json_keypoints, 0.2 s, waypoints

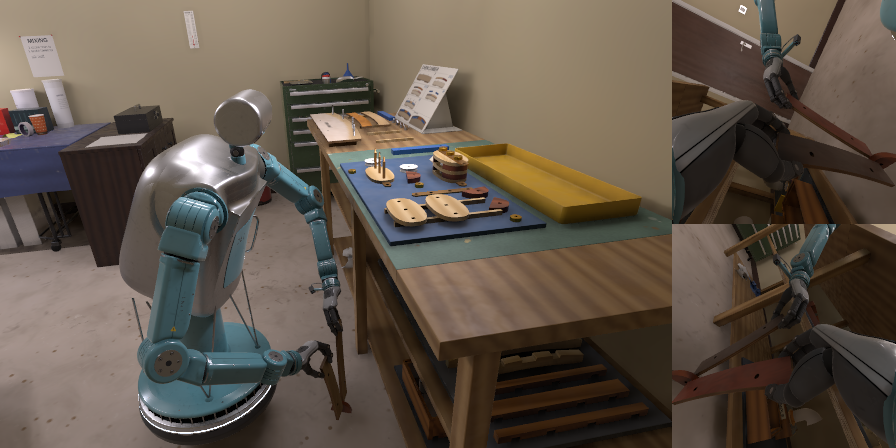R 434 -113 370, 51 22 -83, 25 89 39, 38, tips 16 21 124, 21 80 125, 4 67 124. L 462 60 374, 37 -39 -84, 7 92 -39, 37, tips 15 -19 124, 22 -78 125, 5 -64 122. Base. Camera 604 -1039 1266, -11 90 -41, 99 10 -5
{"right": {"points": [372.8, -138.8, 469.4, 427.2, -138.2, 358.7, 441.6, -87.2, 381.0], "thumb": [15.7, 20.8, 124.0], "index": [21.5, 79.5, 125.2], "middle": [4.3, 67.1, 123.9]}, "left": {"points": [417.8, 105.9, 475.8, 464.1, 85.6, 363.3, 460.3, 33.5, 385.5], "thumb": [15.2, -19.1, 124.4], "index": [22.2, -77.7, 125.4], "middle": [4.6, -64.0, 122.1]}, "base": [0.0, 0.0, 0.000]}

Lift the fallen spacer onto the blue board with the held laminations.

{"right": {"points": [374.4, -138.4, 507.8, 431.0, -128.6, 400.3, 441.2, -91.2, 417.5], "thumb": [21.7, 51.1, 114.8], "index": [20.0, 52.2, 118.6], "middle": [4.6, 65.4, 123.1]}, "left": {"points": [417.5, 106.3, 513.4, 463.0, 77.9, 403.9, 460.2, 39.2, 421.0], "thumb": [21.3, -47.2, 117.3], "index": [20.3, -50.8, 118.3], "middle": [4.9, -63.3, 122.1]}}
